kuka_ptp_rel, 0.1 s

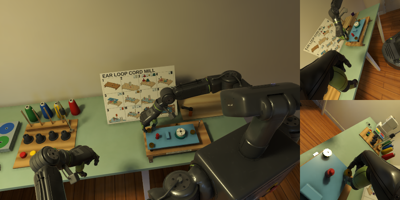R joints 85 13 -98 83 95 -44 -15, 472 103 858, 1 0 -100, 16 99 0, 8, tips 15 30 124, 16 62 126, 7 44 66, -9 40 58, -21 39 53. L joints 76 99 -68 103 127 -80 -62, 332 432 996, -1 -1 -100, -40 92 0, 25, tips 15 -19 125, 15 -74 125, 7 -44 74, -10 -40 66, -21 -39 60. Torso joints 378. Base. Camera -144 405 1770, 63 -32 -71, -48 -87 -3

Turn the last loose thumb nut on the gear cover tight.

R: PTP_REL {A1 -1.29, A2 0.10, A3 0.77, A4 2.18, A5 -9.41, A6 -1.88, A7 13.49}
R: GRIP(0.0)
L: PTP_REL {A1 -0.30, A2 0.13, A3 -0.51, A4 0.16, A5 -0.02, A6 0.68, A7 -0.45}
L: GRIP(24.7)
SET_torso({t1 4.0})
